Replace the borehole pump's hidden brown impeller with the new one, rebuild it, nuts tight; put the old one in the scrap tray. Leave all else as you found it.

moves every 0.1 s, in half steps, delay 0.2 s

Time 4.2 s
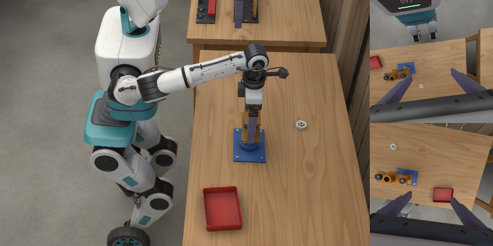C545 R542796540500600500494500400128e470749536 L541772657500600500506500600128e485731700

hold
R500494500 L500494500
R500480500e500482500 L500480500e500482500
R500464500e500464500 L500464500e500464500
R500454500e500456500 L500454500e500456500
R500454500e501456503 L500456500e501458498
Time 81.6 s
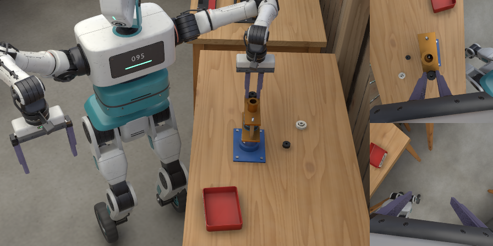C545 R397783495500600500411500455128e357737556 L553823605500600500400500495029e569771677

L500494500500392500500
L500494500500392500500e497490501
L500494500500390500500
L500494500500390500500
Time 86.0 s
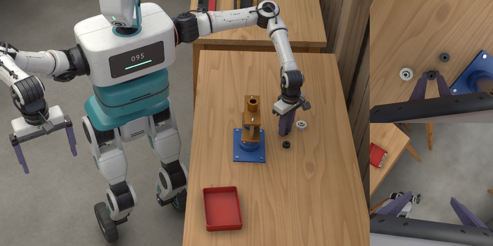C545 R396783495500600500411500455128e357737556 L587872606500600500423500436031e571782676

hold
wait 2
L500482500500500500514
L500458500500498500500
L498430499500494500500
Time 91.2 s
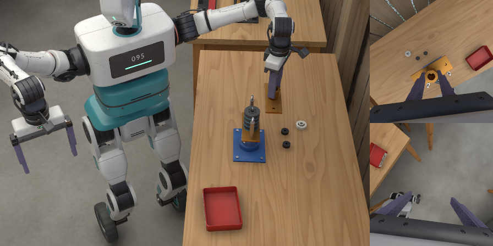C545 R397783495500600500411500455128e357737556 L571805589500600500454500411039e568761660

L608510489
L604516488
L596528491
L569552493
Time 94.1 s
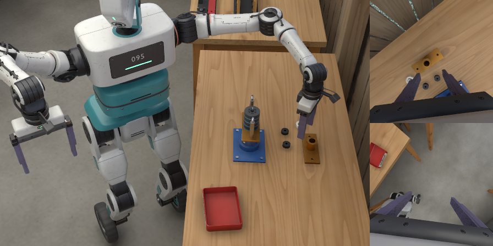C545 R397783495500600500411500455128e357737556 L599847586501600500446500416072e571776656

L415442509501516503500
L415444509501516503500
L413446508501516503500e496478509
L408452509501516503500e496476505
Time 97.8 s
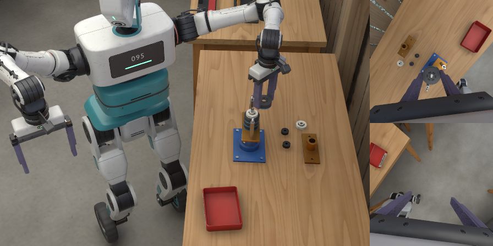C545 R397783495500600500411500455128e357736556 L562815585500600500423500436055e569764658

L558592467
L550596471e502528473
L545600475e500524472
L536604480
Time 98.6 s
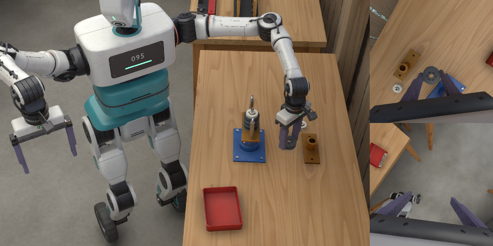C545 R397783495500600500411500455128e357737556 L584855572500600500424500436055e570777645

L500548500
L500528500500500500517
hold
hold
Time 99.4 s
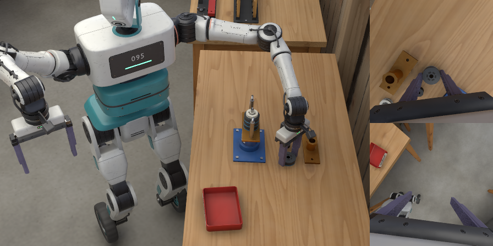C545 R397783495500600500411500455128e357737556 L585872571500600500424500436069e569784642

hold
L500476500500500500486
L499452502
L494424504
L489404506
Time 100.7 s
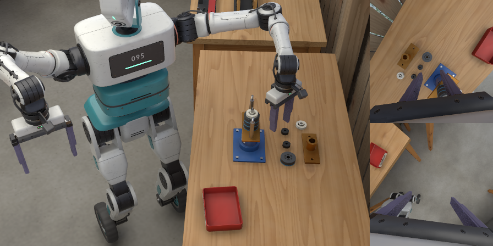C545 R397783495500600500411500455128e357736556 L573831579501600499423500436058e570769654

L427468542
L436498537
L459534522
L479562509e503512510
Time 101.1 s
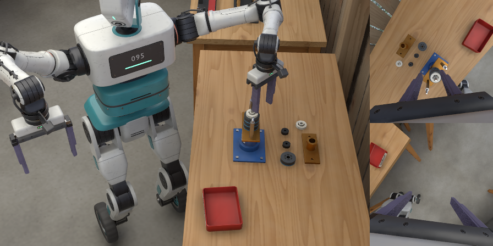C545 R396783495500600500411500455128e357736556 L557818588501600499423500436058e570766660

L492562503e503514508
L497544501
L500524500
hold
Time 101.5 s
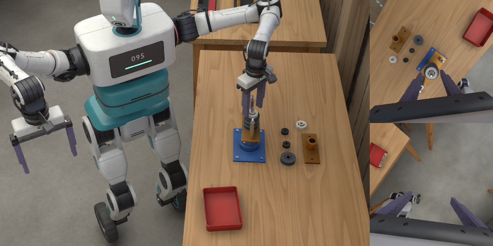C545 R397783495500600500411500455128e357737556 L551828591501600500423501436058e570769663

hold
L500500500500500500478
hold
hold
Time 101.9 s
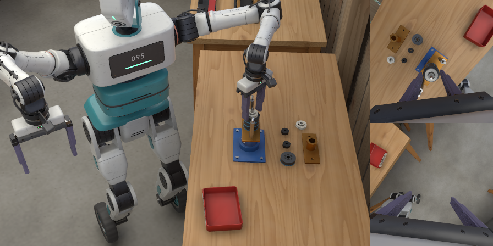C545 R397783495500600500411500455128e357736556 L551831591500600500423500436058e570770663

hold
hold
hold
L500480500
L500458500
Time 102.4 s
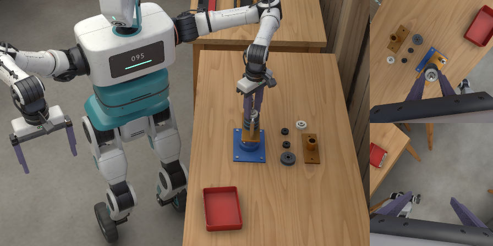C545 R397783495500600500411500455128e357736556 L551831591500600500423500436040e570770663

L502434501
L505420504
L519438518
L532468532
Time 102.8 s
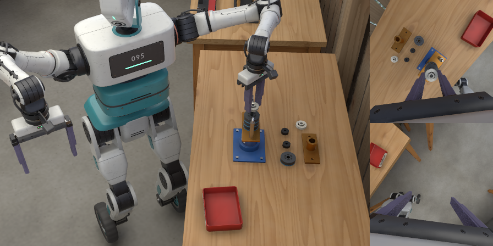C545 R397783495500600500411500455128e357736556 L552820591500600500423500436040e570768663

L548504547
L558536555
L558558555
L555566552
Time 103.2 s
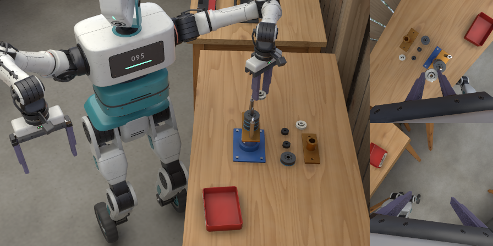C545 R397783495500600500411500455128e357736556 L560816599500600500423500436040e570769669

L550572548
L547578544
L543580543
L540582540
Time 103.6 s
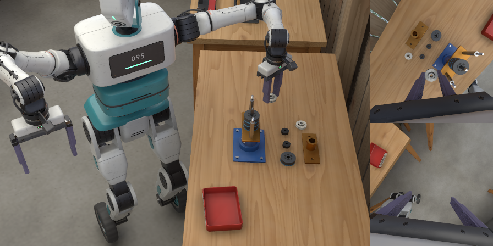C545 R397783495500600500411500455128e357736556 L571831610500600500423500436040e569778682

L535586536
L533590530
L525592523
L517588516
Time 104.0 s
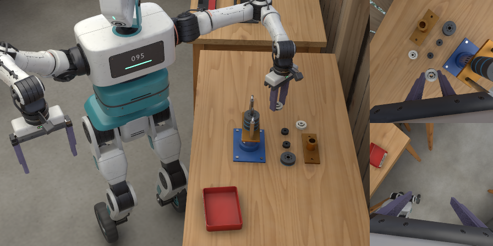C545 R397783495500600500411500455128e357736556 L580850619500600500423500436040e566785691

L510574508
L503558503
L500538500
L498522499500500500518
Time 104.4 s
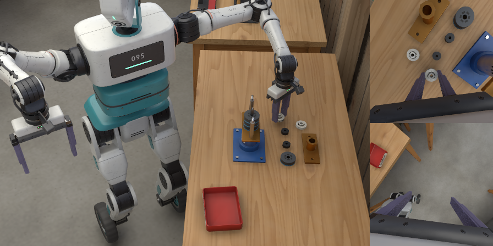C545 R397783495500600500411500455128e357736556 L583868622500600500423500436040e566787693

L500510500
hold
hold
hold
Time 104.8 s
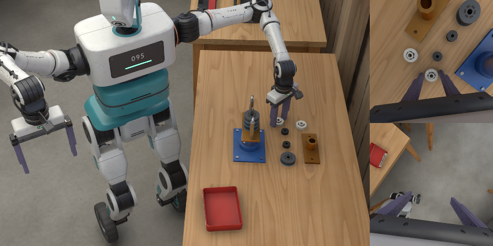C545 R397783495500600500411500455128e357736556 L583873622500600500423500436058e566787692

hold
L500478500500500500514
L498454499
L493428495
L489410489
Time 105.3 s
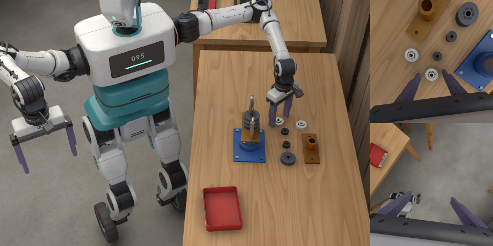C545 R397783495500600500411500455128e357736556 L583869622500600500424500436072e566787693

L481402482
L474402474
L466408467
L460412460
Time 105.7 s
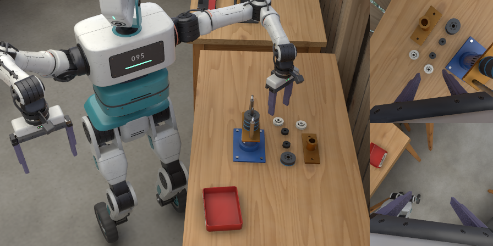C545 R397783495500600500411500455128e357736556 L580850619500600500423500436072e566786693

L453418456
L448424451
L444432446e511458440
L441438442
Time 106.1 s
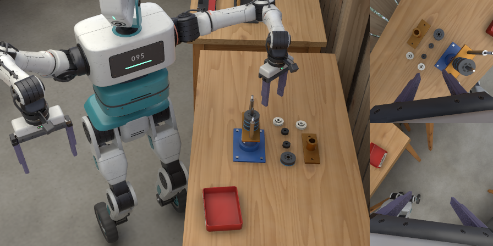C545 R397783495500600500411500455128e357736556 L571830610501600500423500436072e569781684

L436452438
L436474438
L451506450
L468536468
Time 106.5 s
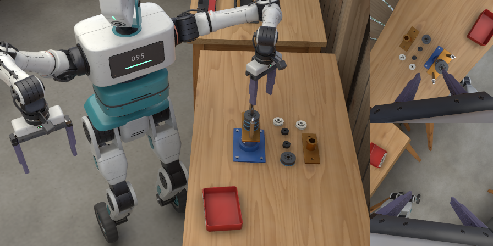C545 R396783495500600500411500455128e357736556 L557818597501600501423501436072e571772669

L484562485
L495574496
L502562501
L501542503
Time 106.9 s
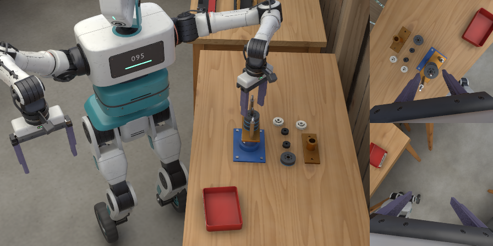C545 R397783495500600500411500455128e357736556 L551828591500600501423501436072e571772661

L499522502
hold
hold
L501498498498500499460
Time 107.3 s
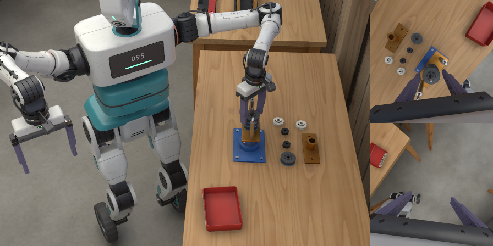C545 R397783495500600500411500455128e357736556 L551836591500600501423500436072e571775663

L501500498498500499460
L500500500500500500460
hold
L500500500500500500460
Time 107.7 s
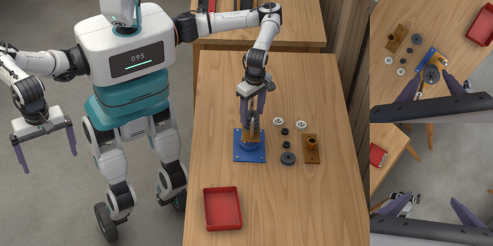C545 R397783495500600500411500455128e357736556 L551836591501600500423500436072e571775663

L500500500500500500490
L500500500500500500490
L500500500500500500490
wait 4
L500478500
L500454500
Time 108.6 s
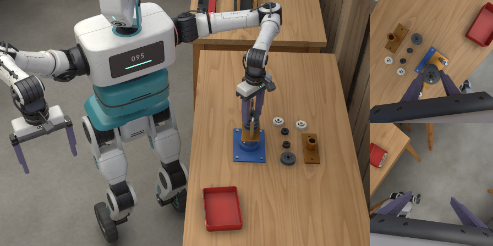C545 R397783495500600500411500455128e357736556 L551836591500600500423500436055e571775663

L500426500e495470491
L503412503e494466493
L515424512e496478505
L528450526e498492521
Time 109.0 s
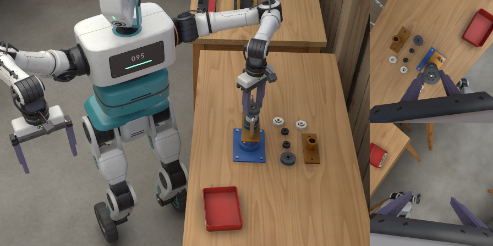C545 R397783495500600500411500455128e357736556 L551823591500600500423500436055e571772662

L549488545
L565518558
L572542563
L570552562
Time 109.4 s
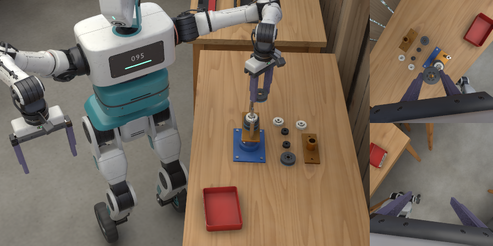C545 R396783495500600500411500455128e357736556 L559816598500600500423500436055e570770667

L567558559
L563562557
L561566557
L562568555
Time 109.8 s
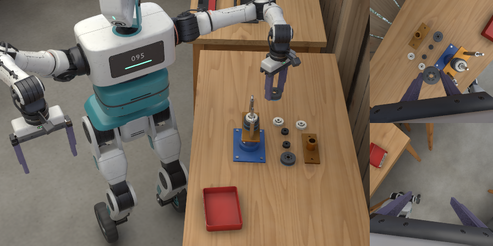C545 R397783495500600500411500455128e357736556 L575827612500600500423500436055e569779682

L560570554
L557572553
L555574550
L554576547
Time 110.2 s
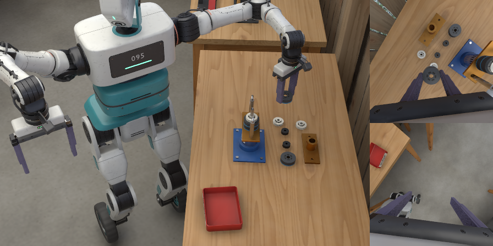C545 R397783495500600500411500455128e357736556 L588843624500600500423500436055e565785694

L549578543
L541578538
L523570522
L510556508
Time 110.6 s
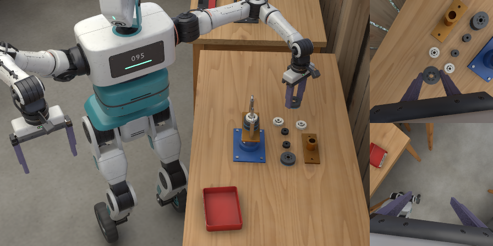C545 R397783495500600500411500455128e357736556 L599860634500600500424500436055e563787699

L502538501
L500524500500500500517
L501512498
hold
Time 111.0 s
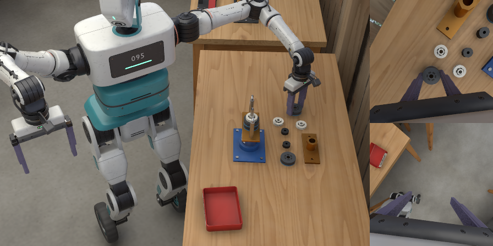C545 R397783495500600500411500455128e357736556 L602871636500600500423500436055e563787699

hold
hold
hold
hold
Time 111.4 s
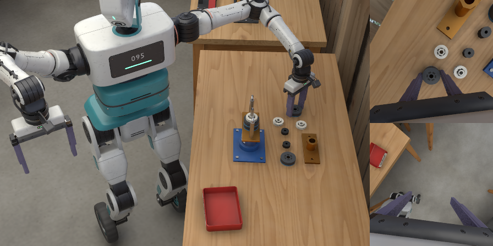C545 R397783495500600500411500455128e357736556 L602872636500600500423500436069e563787698

hold
L500480500500500500486
L496456499
L485438488
L472430474
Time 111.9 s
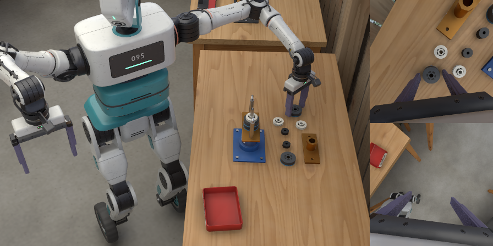C545 R397783495500600500411500455128e357736556 L602869636500600500423500436072e563787698

L457426461
L446426451
L442428447
L440430446
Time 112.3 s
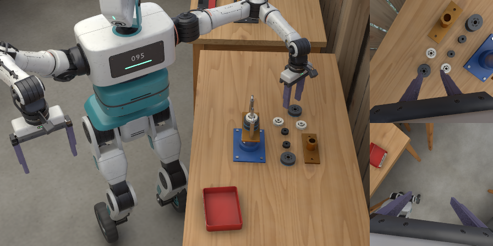C545 R397783495500600500411500455128e357736556 L594854629501600500423500436058e563786699

L436432444
L437434443
L435438442
L434440439
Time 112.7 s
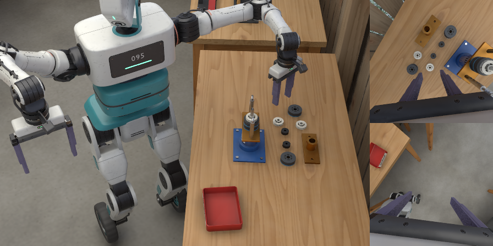C545 R397783495500600500411500455128e357736556 L581838617501600500423500436058e566784691

L432444439e514466432
L430448438
L429454435
L430468438
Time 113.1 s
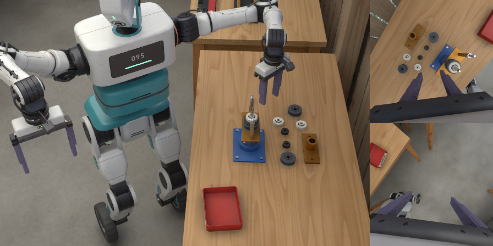C545 R397783495500600500411500455128e357736556 L566825604501600500423501436058e570779678

L446496451
L465524469
L483554484
L495572496
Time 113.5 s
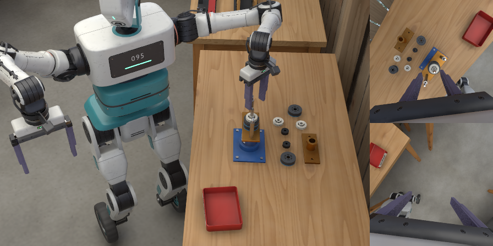C545 R396783495500600500411500455128e357736556 L553821592501600500423501436058e571773663

L500564500
L502546501
L500522500
L500506500
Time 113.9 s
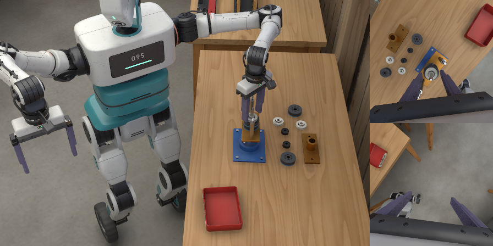C545 R397783495500600500411500455128e357736556 L551834591500600500423500436058e572777662

hold
L500500500500500500478
hold
hold
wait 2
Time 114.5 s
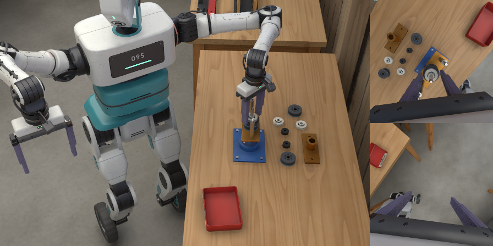C545 R397783495500600500411500455128e357736556 L551836591500600500423500436058e572778662

hold
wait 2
L500478500
L500454500
L500426500e496468494
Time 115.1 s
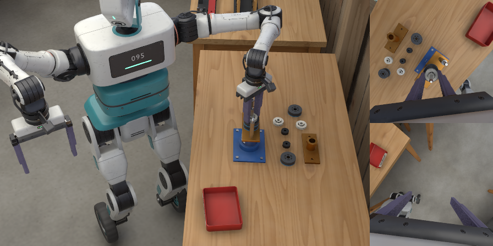C545 R397783495500600500411500455128e357736556 L551836591500600500423500436040e572778662

L504410501e495464491
L521416513
L542438525
L567468537
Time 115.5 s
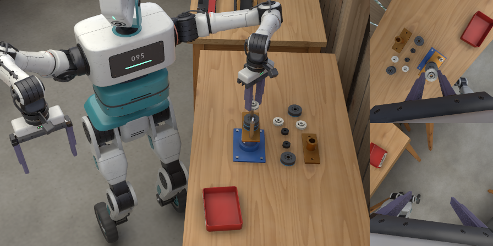C545 R396783495500600500411500455128e357736556 L552819591500600500423500436040e571773661

L584494548
L589514553
L590526551
L588538550
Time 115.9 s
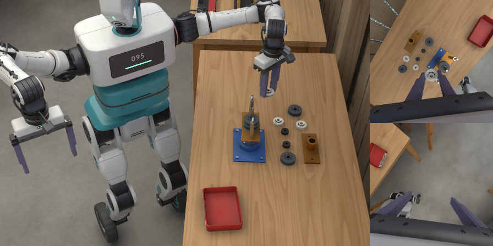C545 R397783495500600500411500455128e357736556 L567813600500600500423499436040e571773668

L586544549
L582550548
L581554545
L577558544
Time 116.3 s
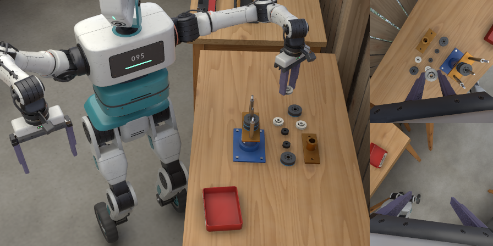C545 R397783495500600500411500455128e357736556 L587822611499600500423499436040e570779679

L574564542
L570570541
L567574537
L560580534
